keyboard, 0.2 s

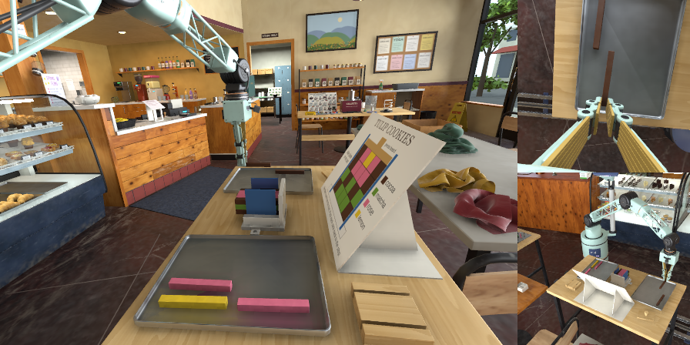R -84 294 993, 0 100 0, -19 0 -98, 12. Base. Camera 367, -2 33 94, 100 5 0

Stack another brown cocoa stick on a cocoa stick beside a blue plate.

> r12 s42 x2
